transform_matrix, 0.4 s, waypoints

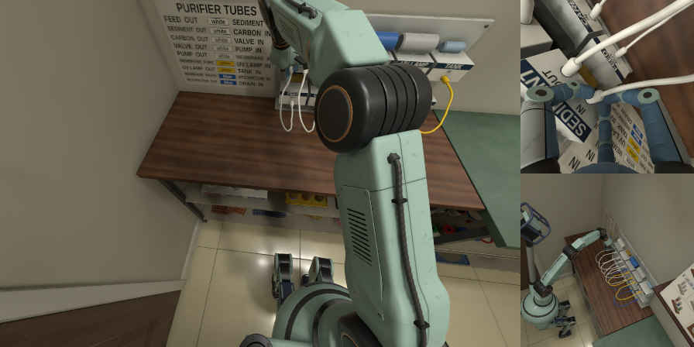R 677 180 189, 43 -19 -88, -28 90 -33, 9, tips 0 -27 133, 6 -2 132, -5 -1 132. Base. Head 6 60. Camera 43 216 566, 49 5 -87, 10 -100 0
matrix: -0.856 -0.283 0.433 0.677 -0.392 0.901 -0.186 0.180 -0.337 -0.329 -0.882 0.189; gripper: 0.009; thumb: 0.000 -0.027 0.133; index: 0.006 -0.002 0.132; middle: -0.005 -0.001 0.132
base: 0.000 0.000 0.000
head: 0.098 1.052

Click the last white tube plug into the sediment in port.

matrix: -0.852 -0.294 0.434 0.682 -0.403 0.897 -0.183 0.182 -0.335 -0.330 -0.882 0.189; gripper: 0.000; thumb: 0.000 -0.020 0.141; index: -0.001 0.000 0.138; middle: 0.005 -0.001 0.137
head: 0.098 1.050
